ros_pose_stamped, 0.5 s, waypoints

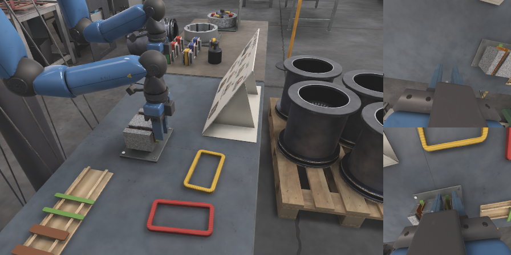R 463 -124 92, 0 0 -100, -17 -99 0, 25. L 413 148 166, 0 0 -100, -13 -99 0, 25. Base. Camera 640 -744 583, -10 79 -60, 99 11 -3
right_pose: {position: {x: 0.4634, y: -0.1241, z: 0.0918}, orientation: {x: -0.996, y: 0.085, z: 0.001, w: 0.001}}
right_gripper: {position: 0.0254}
left_pose: {position: {x: 0.4129, y: 0.1481, z: 0.1665}, orientation: {x: 0.998, y: -0.067, z: -0.001, w: 0.001}}
left_gripper: {position: 0.0250}
base: {forward: 0.0000, left: 0.0000, turn_left: 0.000}

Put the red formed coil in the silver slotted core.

right_pose: {position: {x: 0.4698, y: -0.2122, z: 0.1256}, orientation: {x: -0.939, y: 0.344, z: -0.001, w: -0.001}}
right_gripper: {position: 0.0296}
left_pose: {position: {x: 0.4128, y: 0.1481, z: 0.1665}, orientation: {x: 0.998, y: -0.067, z: -0.001, w: 0.002}}
base: {forward: 0.0001, left: 0.0001, turn_left: 0.000}
